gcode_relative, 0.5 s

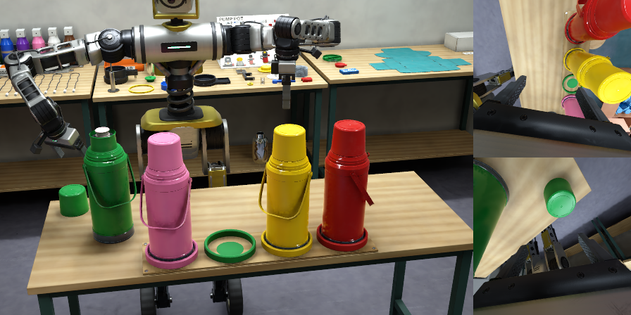R 282 -356 209, -41 26 -88, -54 -84 0, 97. L 429 290 409, 0 0 -100, 97 -23 0, 97. Base. Camera 2056 -86 973, -90 13 -41, 14 99 -1

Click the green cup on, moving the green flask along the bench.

T1 G91 G1 X-31.0 Y-23.9 Z-84.2 A0.1 B-0.2 C24.6 S107.4
